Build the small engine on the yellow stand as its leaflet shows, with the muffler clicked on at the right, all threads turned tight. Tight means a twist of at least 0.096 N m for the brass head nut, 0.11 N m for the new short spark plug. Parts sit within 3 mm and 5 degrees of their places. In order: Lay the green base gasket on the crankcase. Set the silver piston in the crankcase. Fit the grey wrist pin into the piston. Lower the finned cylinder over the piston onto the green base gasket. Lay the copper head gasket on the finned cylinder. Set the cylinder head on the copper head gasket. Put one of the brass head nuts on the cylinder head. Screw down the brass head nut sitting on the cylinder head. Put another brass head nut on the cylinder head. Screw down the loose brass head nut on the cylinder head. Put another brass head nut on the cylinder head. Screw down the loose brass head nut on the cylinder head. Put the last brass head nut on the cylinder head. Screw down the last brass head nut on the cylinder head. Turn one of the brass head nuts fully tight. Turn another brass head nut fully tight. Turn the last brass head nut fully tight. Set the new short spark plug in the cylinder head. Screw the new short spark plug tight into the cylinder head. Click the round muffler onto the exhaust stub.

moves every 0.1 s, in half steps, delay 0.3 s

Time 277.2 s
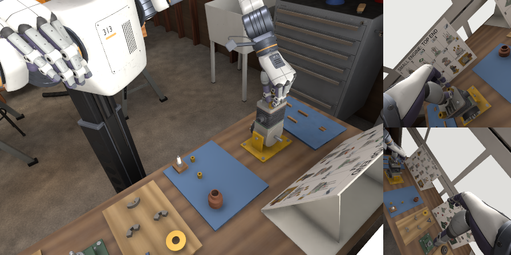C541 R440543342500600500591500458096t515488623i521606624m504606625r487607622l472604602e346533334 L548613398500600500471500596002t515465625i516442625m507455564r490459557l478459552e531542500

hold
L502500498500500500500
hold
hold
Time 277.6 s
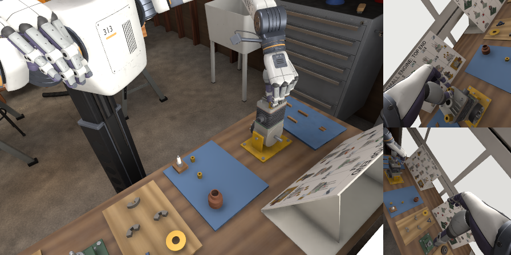C541 R440543342500600500591500458096t515488623i521606624m504606625r487607622l472604602e346533334 L548613398500600500484500599002t516465625i516442625m507455563r490458556l478458551e532547501

L502498496502496500500t501488496i502510497r500499500
L502498496502488500500t500496499i500503499
L502496496502464500500t500501500i500499500r500501500
L502494498500440500500t500503500i499497500r500501500e494468490
L500492500500428500500t500503500i499495500e498488490
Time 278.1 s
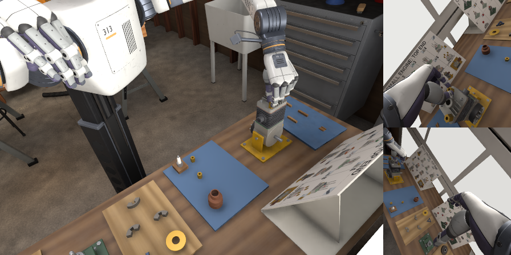C541 R440543342500600500591500458096t515488623i521606624m504606625r487607622l472604602e346533334 L548613398500600500483500599003t516466625i516442625m507455563r490457556l478458551e532546501

L498494500500420500500e501498476
L500498500500410500500t500502500i500498500m500500502r500500502l500501501
L502498498500402498500m500501505r500501504l500502504
L500498498502392500500t500500499m500501504r500501503l500501503e492484414
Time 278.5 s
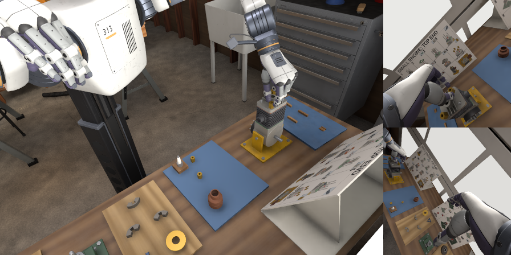C541 R440543341500600500591500458096t515488623i521606624m504606625r487607622l472604602e346533334 L548611398500600500445500583008t515470625i515438625m507455563r490458556l478458551e532542498

L498500498502384500500m499501507r500501506l501501505
L498502500502382500500m499500505e483498394
L498506500502384500500m500499504r500500504l500500503
L498506500502384500500m500500502r500500502l500500502e475518399
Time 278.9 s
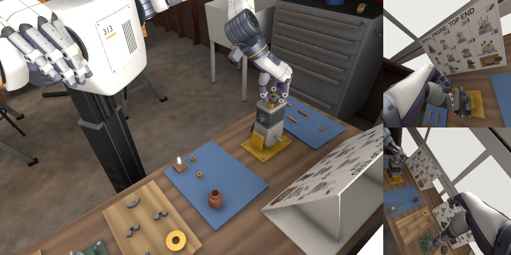C541 R440543342500600500591500458096t515488623i521606624m504606625r487607622l472604602e346533334 L548611398499600500404500527009t515470624i515437625m507456567r490459560l478460554e530540483

L496508500502402500500m500500502r500500502
L498504500502446500500m500500502
Lm500500502l501500501
L498500502500498502500
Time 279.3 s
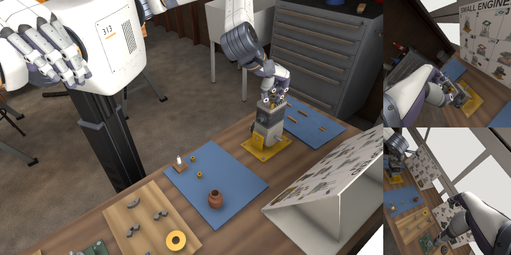C541 R440543341500600500591500458096t515488623i521606624m504606625r487607622l472604602e346533334 L548612398500600499414500449009t515470624i516437625m506456572r490460565l478460558e526543464

hold
hold
L502504498t499496500i500505500
L502506498500502500500
